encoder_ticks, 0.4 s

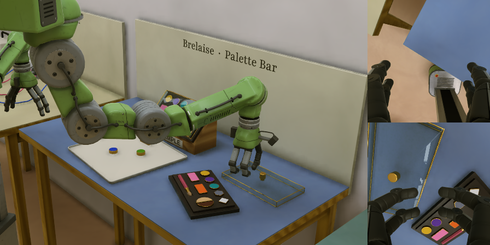R joints 52 18 49 38 130 135 -89, 405 -609 70, -1 1 -100, -97 23 2, 30, tips 19 -23 130, 18 23 131, -18 23 131, -18 -23 131. L joints 5 12 63 34 54 -140 139, 587 242 107, 0 0 -100, 0 -100 0, 126, tips 18 74 147, 18 -74 147, -18 -74 147, -18 74 147. Torso joints 762. Base. Camera -905 -783 772, 89 25 -38, 27 -96 1
2637,2257,2606,2479,3522,3583,1039,30,19,-23,130,18,23,131,-18,23,131,-18,-23,131,2107,2182,2764,2440,2663,453,3628,126,18,74,147,18,-74,147,-18,-74,147,-18,74,147,762,0,0,2048

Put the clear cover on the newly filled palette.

2622,2524,2332,2408,3619,3433,1362,29,19,-23,130,18,23,131,-18,23,131,-18,-23,131,2108,2181,2765,2440,2664,452,3628,126,18,74,147,18,-74,147,-18,-74,147,-18,74,147,762,0,0,2048
